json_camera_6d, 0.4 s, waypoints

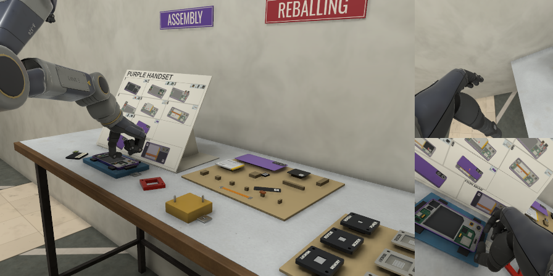R -227 55 922, -13 92 36, 70 -17 70, 10, tips 18 29 107, 18 64 108, 6 43 69, -10 41 60, -22 40 54. L -608 -434 1195, -1 97 25, -40 22 -89, 96, tips 15 12 123, 21 -106 124, 4 -106 125, -13 -107 122, -28 -104 102. Base. Camera 335, 1 -97 -25
{"right": {"position": [-0.227, 0.055, 0.922], "rotation": [-0.706, -0.346, 0.619, 0.696, -0.172, 0.697], "gripper": 0.010, "thumb": [0.018, 0.029, 0.107], "index": [0.018, 0.064, 0.108], "middle": [0.006, 0.043, 0.069], "ring": [-0.010, 0.041, 0.060], "little": [-0.022, 0.040, 0.054]}, "left": {"position": [-0.608, -0.434, 1.195], "rotation": [0.917, 0.109, -0.384, -0.399, 0.224, -0.889], "gripper": 0.096, "thumb": [0.015, 0.012, 0.123], "index": [0.021, -0.106, 0.124], "middle": [0.004, -0.106, 0.125], "ring": [-0.013, -0.107, 0.122], "little": [-0.028, -0.104, 0.102]}, "base": [0.000, 0.000, 0.000]}

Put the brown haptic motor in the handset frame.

{"right": {"position": [-0.227, 0.051, 0.921], "rotation": [-0.706, -0.341, 0.620, 0.695, -0.172, 0.698], "gripper": 0.009, "thumb": [0.017, 0.030, 0.106], "index": [0.017, 0.064, 0.107], "middle": [0.006, 0.044, 0.074], "ring": [-0.010, 0.041, 0.063], "little": [-0.021, 0.039, 0.059]}, "left": {"position": [-0.608, -0.434, 1.195], "rotation": [0.917, 0.109, -0.384, -0.399, 0.225, -0.889], "gripper": 0.096, "thumb": [0.015, 0.012, 0.123], "index": [0.021, -0.106, 0.124], "middle": [0.004, -0.106, 0.125], "ring": [-0.013, -0.107, 0.122], "little": [-0.028, -0.104, 0.102]}, "base": [0.000, 0.000, 0.000]}
